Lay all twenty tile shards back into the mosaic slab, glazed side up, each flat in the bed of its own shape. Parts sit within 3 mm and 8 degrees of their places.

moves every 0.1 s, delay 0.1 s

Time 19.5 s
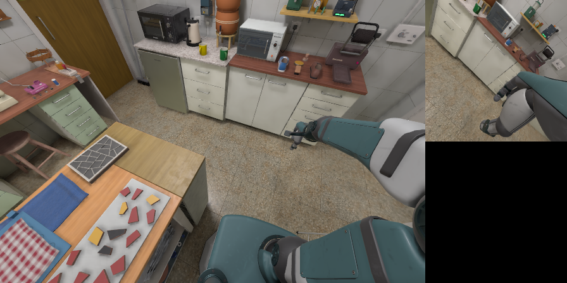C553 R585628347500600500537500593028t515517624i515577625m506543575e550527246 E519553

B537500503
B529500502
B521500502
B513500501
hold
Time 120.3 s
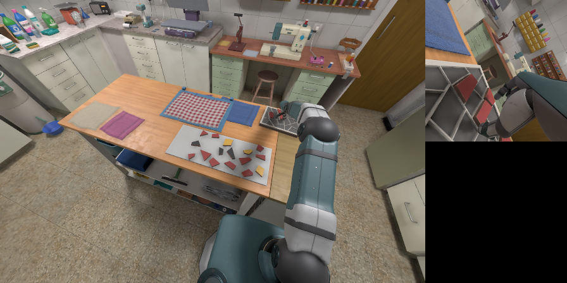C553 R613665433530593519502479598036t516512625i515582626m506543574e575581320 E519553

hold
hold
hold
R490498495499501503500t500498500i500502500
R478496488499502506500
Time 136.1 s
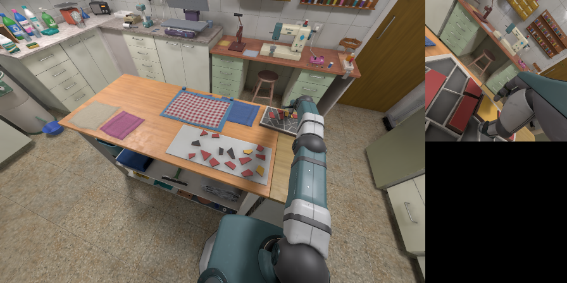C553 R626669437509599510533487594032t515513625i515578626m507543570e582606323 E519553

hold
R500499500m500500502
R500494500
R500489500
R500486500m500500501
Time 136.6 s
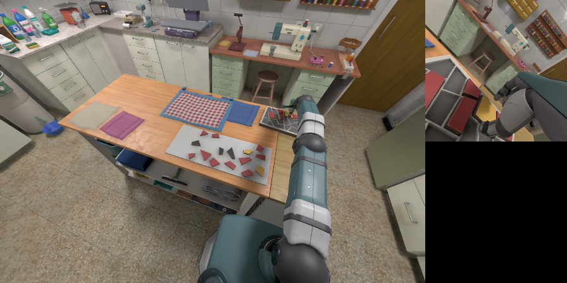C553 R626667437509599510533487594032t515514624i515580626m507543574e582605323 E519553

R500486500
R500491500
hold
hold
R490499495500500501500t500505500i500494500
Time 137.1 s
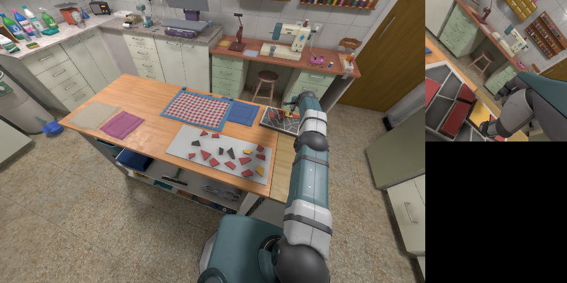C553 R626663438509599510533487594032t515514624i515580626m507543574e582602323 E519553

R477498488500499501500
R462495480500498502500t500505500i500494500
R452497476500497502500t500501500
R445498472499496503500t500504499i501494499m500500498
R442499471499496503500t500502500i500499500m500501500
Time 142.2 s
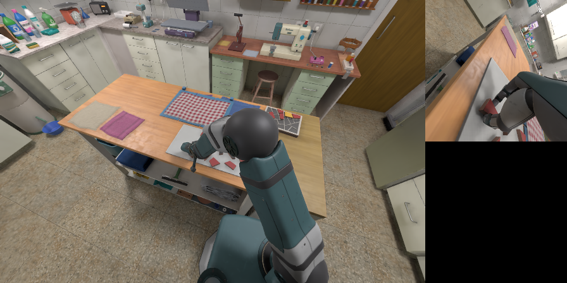C553 R470674362516593533414496552010t515528625i516563625m507544569e516551294 E519553

R500502497519483492500
R500502497516487494500
R500501497512491496500
R500495498507496498500
R500489500
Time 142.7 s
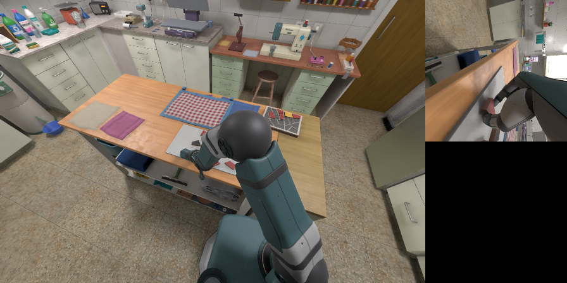C553 R470674362514576563403497525010t515528625i516563625m507544569e514553294 E519553

R500486500
R501488500500500500500
R500492500
hold
hold
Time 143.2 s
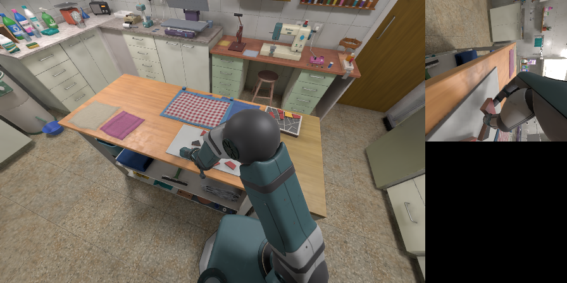C553 R470669362513575565403497523010t515528625i516563625m507544569e516549291 E519553

hold
R509494503500502501500t501504499i500497500m500500499
R519488507500505501500
R532485512499508501500
R543485517499511501500
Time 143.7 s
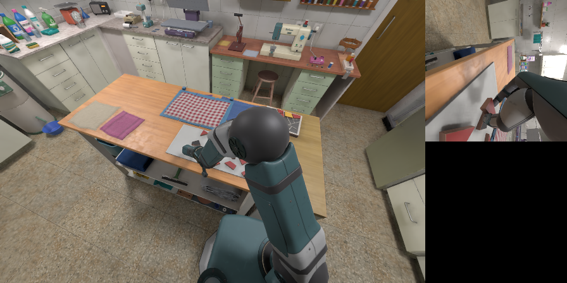C553 R476665364515575564404496528010t516529624i515563626m507544568e518547291 E519553

R552488521500513502500
R556489523500514502500
R558492523500514502500
R559494523500515502500
R560496524500515502500
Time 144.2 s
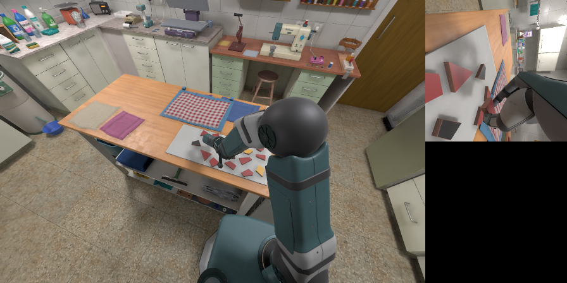C553 R504660374528576558414492551010t516529624i515563626m507544568e530543291 E519553

R560497524500515502500
R561498524500514501500
R560499524500514501500
R560500524501514502500
R561500523501514502500
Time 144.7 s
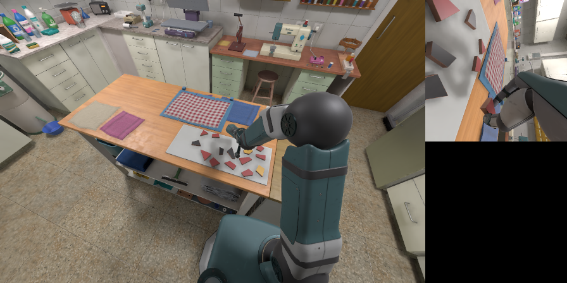C553 R535659387539578549431489572010t516529624i515563626m507544568e542544295 E519553

R561500523501514502500
R561500523501513502500
R561499523501513501500
R561500523501512502500
R560500523501512502500
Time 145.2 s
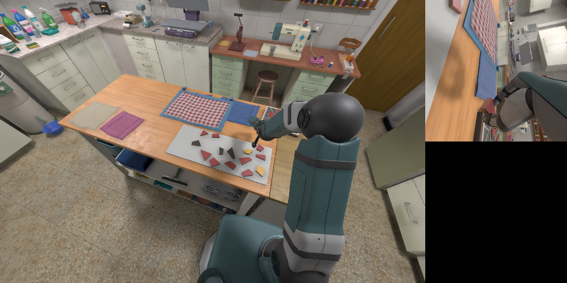C553 R567659399547579540451486586010t516529624i515563626m507544568e554548301 E519553

R560501523501511502500
R561501523502511501500
R561502523502511501500
R560503523502510502500
R560505523502510502500
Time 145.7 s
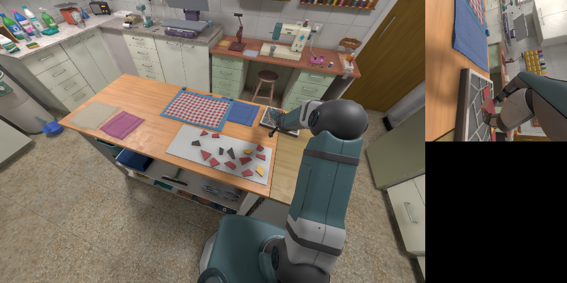C553 R599659411551580531471482594010t516529624i515563626m507544568e566557307 E519553

R559507522502509501500
R557508522501508501500
R550509519501507501500
R543510516502506501500
R531510512502504500500
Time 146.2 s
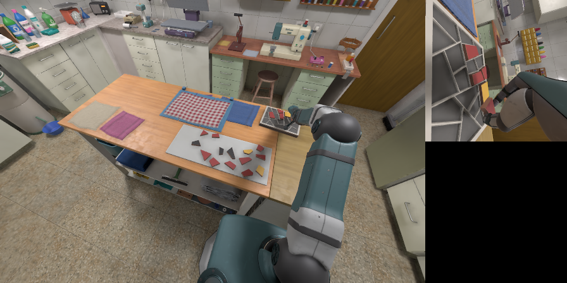C553 R629664421553581524486480597010t516529624i515563626m507544568e579572314 E519553

R519509508501502500500
R509505504501501500500
R502502501
hold
hold
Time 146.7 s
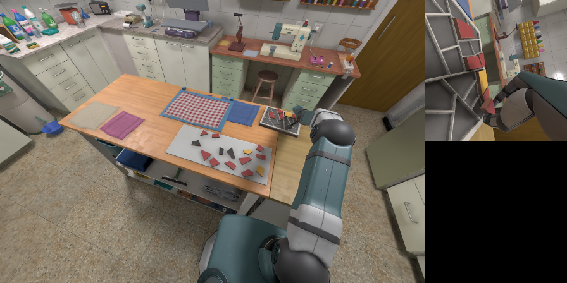C553 R636667424553581524490478597010t516529624i515563626m507544568e583581316 E519553

R500506500t499502499i501496498
R501510500500500499500
R501508500i500498499m500500501
Rt500502500
hold
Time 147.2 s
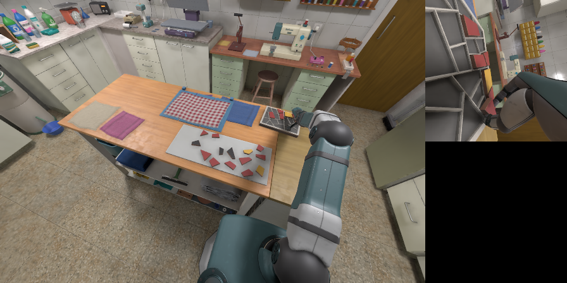C553 R637670424554581524489478597010t515528624i515563625m507544569e583582317 E519553

Rm499500501
Rt500502500i500499500m500500501
Rt500501500
Rt500499500i500501500m500500499
Rt500497500i500502500m500500499
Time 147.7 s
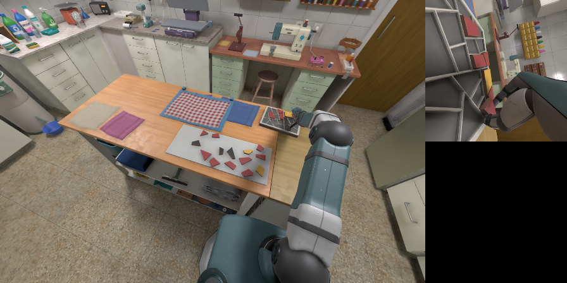C553 R637670424554581524489478597011t515528625i515563626m507543570e583582317 E519553

hold
Rt500499500i500503500m500500501
Rm500500502
Rt500501500
R500499500m500500502
R500494500m499500502
R500489500m499500502
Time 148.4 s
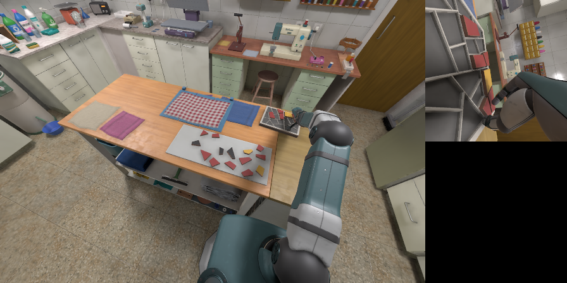C553 R637669424554581524489478597014t515526625i515567625m507543571e583582317 E519553

R500486499m500500502
R500486499m500500502
R500491500
hold
hold
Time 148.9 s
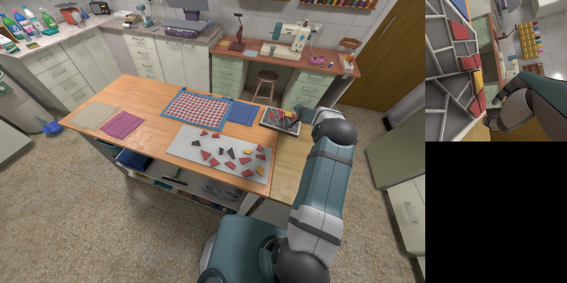C553 R637663424554581524489478597014t515526625i515567626m506543574e583578316 E519553

R491498496499501504500t500497500i500504500
R480497490498503509500
R467495485498504513500
R457496480497506516500
R451496477497507519500
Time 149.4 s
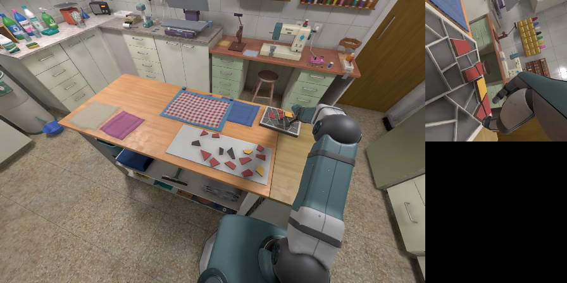C553 R630663421547586521494479598018t515524625i515571626m506543574e580572314 E519553

R447496476498508519500
R445497475499509519500
R445498474499509518500
R444499474499508517500
R444499474500508517500
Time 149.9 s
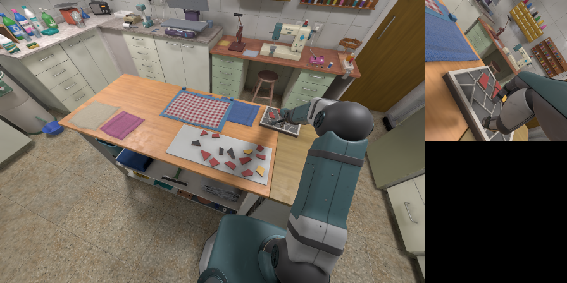C553 R599661407516598514516483597019t515523625i515571626m506543574e569557307 E519553

R443500474501508517500
R443500474502508516500
R443500474502508516500
R443501474502507516500
R443501474503506516500
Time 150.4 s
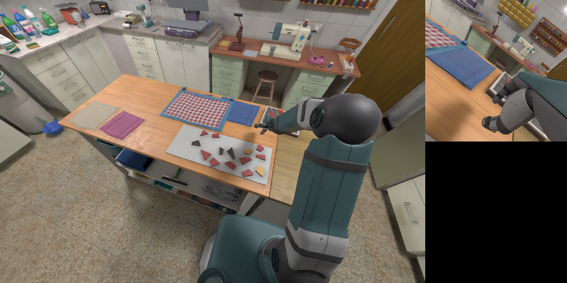C553 R568661393488598517535488593019t515523625i515571626m506543574e558547299 E519553

R443502473504505516500
R443504473504505516500
R443505473505504517500
R443508474506503517500
R445512474506501517500
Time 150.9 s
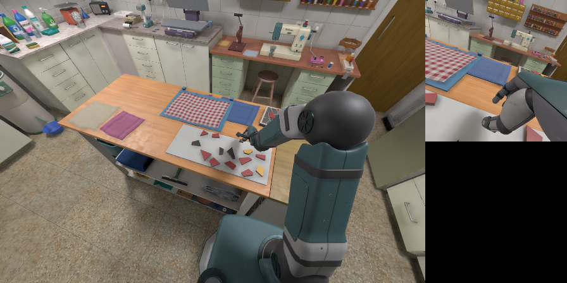C553 R537662379462589527547493588019t515523625i515571626m506543574e548543294 E519553

R451515477506500516500
R460516481505500514500
R472515486503500510500
R482513492502499506500
R491508496501499503500
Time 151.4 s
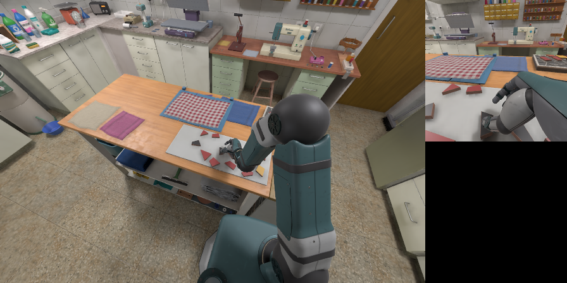C553 R514669368442573536549497587019t515523625i515571626m506543574e538549300 E519553

R496503499
hold
hold
R495501506500499500500
R492504510500498499500
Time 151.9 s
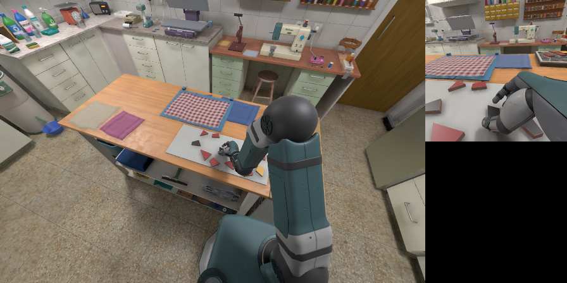C553 R512671367439571536549498587019t515523625i515571626m506543574e536551302 E519553

R494508508
R498511503499499499500
R500507499497496494500
R501501497494492487500
R500498497492486480500t499499500
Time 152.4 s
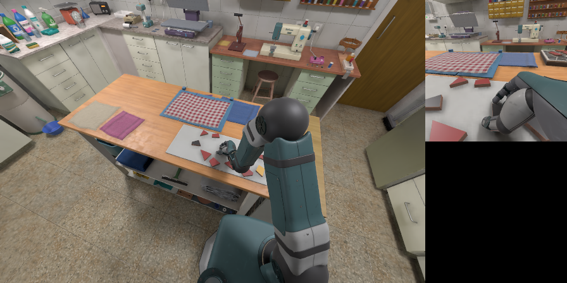C553 R509675370441574532545497589019t516523625i515571626m506543574e535553304 E519553

R499497498492480476500
R497498499493476474500
R496498498496474475500
R497499497499472476500t498498500
R498499497501471477500t498498500
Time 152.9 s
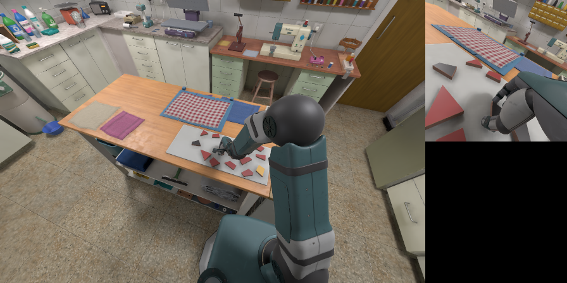C553 R509675368469595507513497599019t516524625i515571626m506543574e535547298 E519553

R498499496503472479500
R498500496504475482500t499500500
R498500497504480486500t501501500
R499499498504487491500t501501500
R500498499501496498500
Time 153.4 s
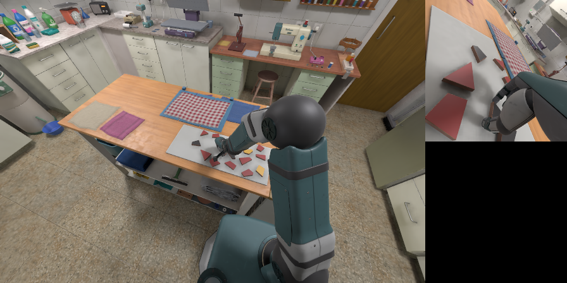C553 R510674366507600506460498592020t515522625i515571626m506543574e534546296 E519553

R500496500499504503500
R500491501
R500486500499502501500
R500489499
R500496500
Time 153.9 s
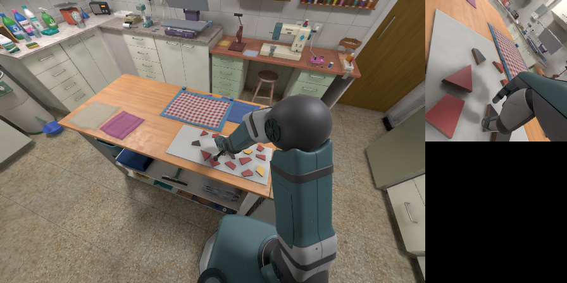C553 R510671366507600506460498592020t515523625i515571626m506543574e535544293 E519553

hold
hold
R501500499t500494500i500505500
R502500499501499499500t500488500i500512500
R503501500
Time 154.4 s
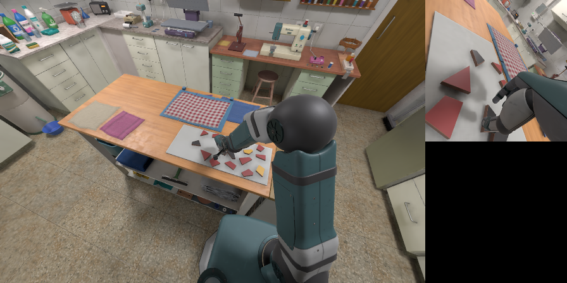C553 R510670366507600506460498592021t515522625i515572626m506543574e535543293 E519553

R504501499501498498500
R505501499501497497500
R504501499
R503501499500498498500
R502501499
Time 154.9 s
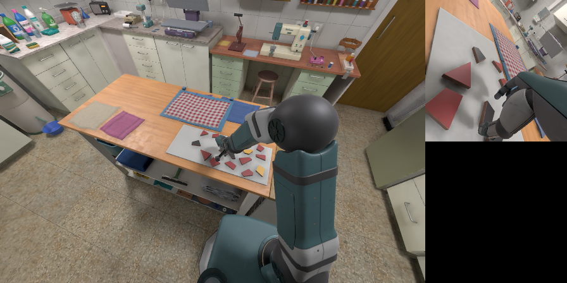C553 R512670365510599508457498590037t515511625i515583626m506543574e535543293 E519553

hold
R501500500
hold
hold
R502501500500504502500t500507500i500495500
R504503501499507504500
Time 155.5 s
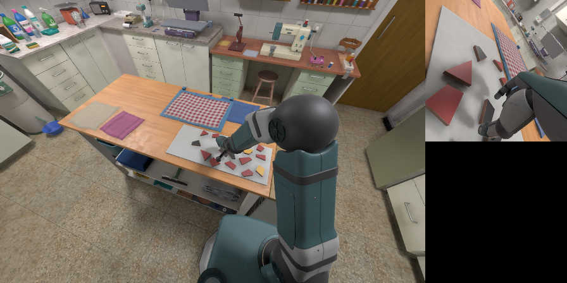C553 R513670365512599508456498590037t515511625i515583626m506543574e536543293 E519553

R504508501498506503500t500506500i500495500
R502512501499503502500t500504500i500495500
R501508500t500504500i500495500
R501503500i500498500
Ri500497499m500500499
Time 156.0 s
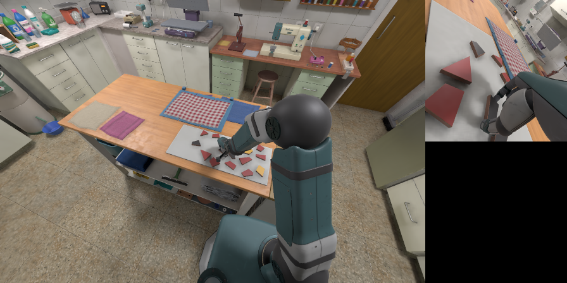C553 R514674365507600505463498593026t515518625i515576626m506543574e536545295 E519553

Rt500503499i500496499m500500497
Rt500504499i500495499
R500499499m500500497
R500491499m500500497
R500484500
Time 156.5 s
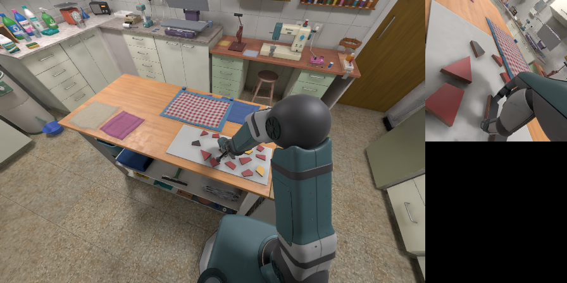C553 R514674365508600505463498593026t515519624i515575625m506543571e536545296 E519553

R501488500
hold
hold
hold
R507491503500502500500
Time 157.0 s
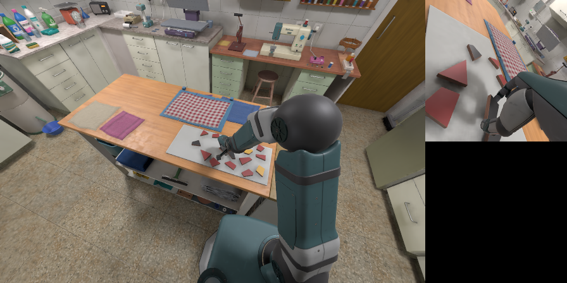C553 R514670365508600505463498593026t515519624i515575625m506543569e536543292 E519553

R516484508501504500500
R530480515502507500500
R542481522502510500500
R551484526502511500500
R556488528502512499500
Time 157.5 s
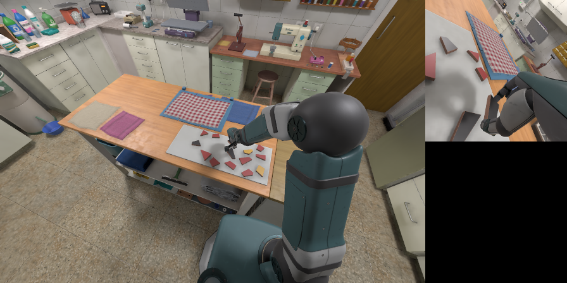C553 R528661373508599507474495597026t515519624i515575625m506543569e542540290 E519553

R558492529503511499500
R559496529503511499500
R560499529503511499500
R561500529503510499500
R560500530503510498500
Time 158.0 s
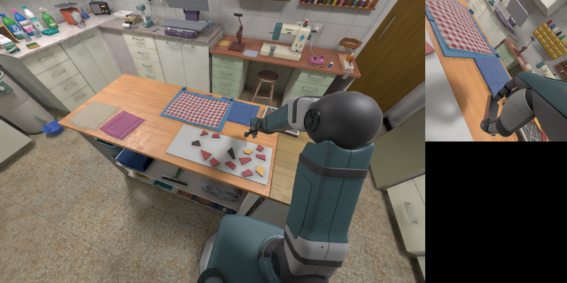C553 R559658389511599509495491599026t515519624i515575625m506543569e552543295 E519553

R560500529504509498500
R560500529504509498500
R560501529503508498500
R559502529503507498500
R559503529503507498500
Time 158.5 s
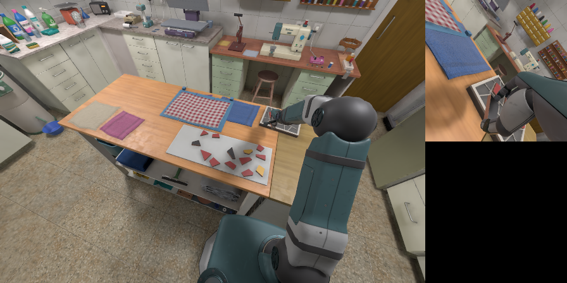C553 R590659405515598512511486598026t515519624i515575625m506543569e564552304 E519553

R559506529503507498500
R557508528503506498500
R551511525503505498500
R542512521503504498500
R530512515502503498500
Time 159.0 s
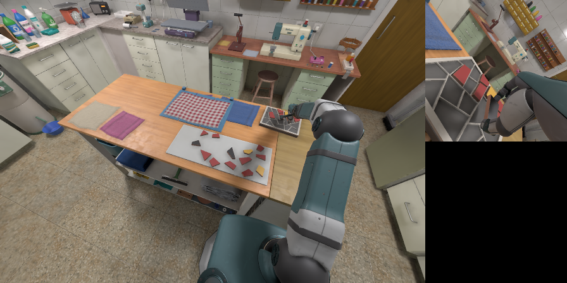C553 R619663419519597514522482596026t515519624i515575625m506543569e577569313 E519553

R519511509
R509507505501501499500
hold
hold
hold
